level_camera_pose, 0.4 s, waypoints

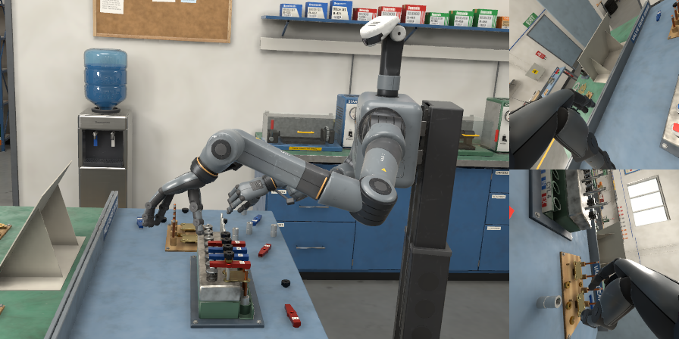R -36 607 1972, -55 74 39, -73 -20 -65, 23, tips 17 18 124, 26 70 125, 6 44 75, -13 40 67. L -154 450 1316, -7 99 -15, 92 1 -38, 96, tips 17 13 122, 29 -106 123, 6 -107 125, -18 -107 121. Base. Camera 719, 1 23 97, 100 -5 0
R491652743445574539427480435023t500500500i500500500m500500500r500500500 L461613579493599485592501462096t500500500i500500500m500500500r500500500 B500500500

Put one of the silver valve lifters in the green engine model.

R493662743445574539427480435011t500510498i500491498m500500499r500500499 L462613579
